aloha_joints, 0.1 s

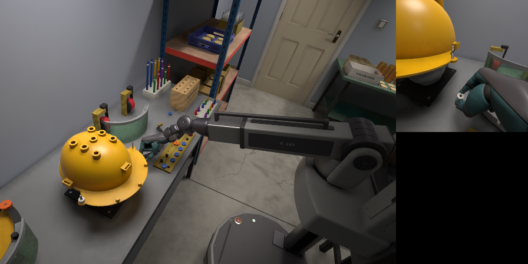R joints -1 71 105 48 -37 -22, 718 140 68, 3 54 -84, 100 5 6, 0, tips 15 39 122, 15 65 123, 7 32 70, -8 29 64, -17 31 56. Torso joints 689. Base. Camera 395 671 782, 18 -74 -65, -91 -38 18
[-0.024, 1.245, 0.105, 0.842, -0.640, -0.379, 0.00, 0.015, 0.039, 0.122, 0.015, 0.065, 0.123, 0.007, 0.032, 0.070, -0.008, 0.029, 0.064, -0.017, 0.031, 0.056, 0.689, 0.000, 0.000, 0.000]

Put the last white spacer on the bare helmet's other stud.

[-0.019, 1.312, 0.072, 0.793, -0.690, -0.324, 0.01, 0.017, 0.051, 0.117, 0.017, 0.054, 0.121, 0.007, 0.032, 0.069, -0.008, 0.029, 0.063, -0.017, 0.031, 0.057, 0.689, 0.000, 0.000, 0.000]
